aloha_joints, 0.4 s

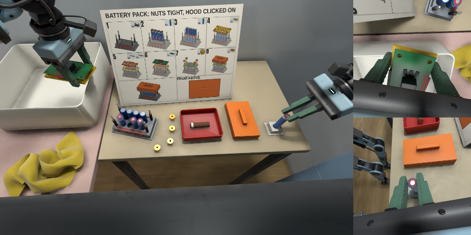R joints 82 77 -65 98 -54 75 -87, 433 -348 892, -8 70 -71, 99 13 1, 17. L joints 124 43 -95 89 -85 89 -59, 563 255 961, 1 0 -100, -96 26 -1, 69. Torso joints 406. Base. Head -3 58. Camera 183 -3 1297, 53 -3 -84, -5 -100 0
[2.160, 0.745, -1.659, 1.556, -1.489, 1.561, -1.029, 0.63, 1.423, 1.340, -1.136, 1.708, -0.936, 1.305, -1.525, 0.16, 0.406, 0.000, 0.000, 0.000, -0.051, 1.006]

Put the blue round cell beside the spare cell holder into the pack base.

[2.161, 0.745, -1.659, 1.558, -1.490, 1.563, -1.028, 0.55, 1.510, 1.366, -1.059, 1.764, -0.910, 1.400, -1.393, 0.09, 0.406, 0.000, 0.000, 0.000, -0.050, 1.004]
